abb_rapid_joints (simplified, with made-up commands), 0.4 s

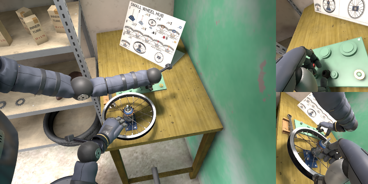R joints 28 11 -68 104 14 -48 20, 404 165 115, 18 29 -94, 50 80 34, 40, tips 15 20 124, 21 75 125, 4 74 126, -12 75 122, -27 77 109. L joints 43 11 1 40 -31 -90 108, 595 449 30, 7 5 -100, 39 -92 -2, 14, tips 18 -26 106, 17 -67 107, 7 -44 74, -10 -40 66, -21 -39 59. Torso joints 776. Base. Camera 475 -289 897, 6 63 -77, 98 -17 -6
T_ROB_R: MoveAbsJ [27.8,11.4,-68.2,104.3,13.8,-48.2,19.9], v10, fine, tool0;
T_ROB_R: g_MoveTo 39.8;
T_ROB_R: Set_thumb [14.8,19.6,124.0];
T_ROB_R: Set_index [20.9,74.6,125.3];
T_ROB_R: Set_middle [3.9,74.3,125.5];
T_ROB_R: Set_ring [-12.4,75.0,121.5];
T_ROB_R: Set_little [-27.1,76.9,109.1];
T_ROB_L: MoveAbsJ [43.4,10.8,0.8,39.7,-30.9,-90.1,108.1], v10, fine, tool0;
T_ROB_L: g_MoveTo 14.5;
T_ROB_L: Set_thumb [17.5,-26.0,106.5];
T_ROB_L: Set_index [17.2,-67.4,107.5];
T_ROB_L: Set_middle [6.5,-43.6,73.7];
T_ROB_L: Set_ring [-9.8,-40.3,65.6];
T_ROB_L: Set_little [-21.1,-38.9,59.4];
Set_torso [776.1];
Set_base [0.0,0.0,0.0];

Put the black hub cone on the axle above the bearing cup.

T_ROB_R: g_MoveTo 40.3;
T_ROB_R: Set_thumb [14.9,18.7,124.3];
T_ROB_R: Set_index [20.9,74.8,125.2];
T_ROB_R: Set_middle [4.0,74.0,125.2];
T_ROB_R: Set_ring [-12.3,74.4,121.5];
T_ROB_R: Set_little [-27.1,77.1,109.0];
T_ROB_L: MoveAbsJ [45.8,10.5,0.9,32.5,-31.3,-86.9,111.8], v80, fine, tool0;
T_ROB_L: Set_thumb [17.4,-26.0,106.5];
T_ROB_L: Set_index [16.9,-67.5,107.8];
T_ROB_L: Set_middle [6.6,-43.7,73.8];
T_ROB_L: Set_ring [-9.9,-40.8,65.1];
T_ROB_L: Set_little [-21.4,-38.9,59.2];
